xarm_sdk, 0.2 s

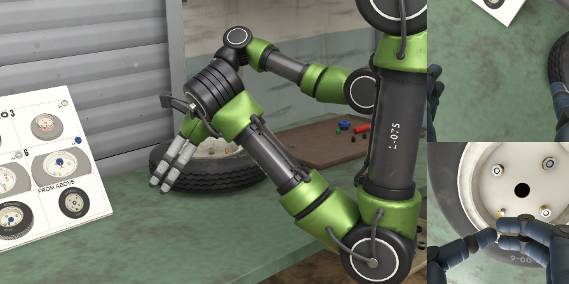R 691 59 114, -4 24 -97, -5 -97 -23, 0, tips 0 -9 129, 12 7 130, -12 7 130. L 500 298 152, 58 10 -81, 43 -88 20, 126, tips 0 75 146, 12 -74 146, -12 -74 146. Base. Camera -339 933 505, 72 -63 -29, -66 -75 -4
right.set_servo_cartesian([690.6, 59.0, 113.9, -166.4, 3.0, -2.4])
right.set_gripper_position(0)
right.move_thumb(0.0, -9.2, 128.6)
right.move_index(11.5, 6.8, 129.7)
right.move_middle(-11.5, 6.7, 130.1)
left.set_servo_cartesian([499.6, 297.5, 151.7, 166.0, -33.3, 34.0])
left.set_gripper_position(850)
left.move_thumb(0.0, 74.8, 145.6)
left.move_index(11.5, -74.1, 146.4)
left.move_middle(-11.5, -73.9, 146.5)
base.move(0.0, 0.0, 0.0)

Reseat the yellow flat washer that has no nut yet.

right.set_servo_cartesian([691.9, 43.0, 133.4, -177.5, 3.6, -14.6])
right.move_thumb(0.0, -10.0, 128.3)
right.move_index(11.5, 6.7, 129.8)
right.move_middle(-11.5, 7.5, 130.1)
left.set_servo_cartesian([499.5, 297.5, 151.7, 166.0, -33.3, 34.0])
left.move_thumb(0.0, 74.1, 145.9)
left.move_index(11.5, -73.7, 146.3)
left.move_middle(-11.5, -73.4, 146.8)
base.move(0.1, 0.0, 0.0)
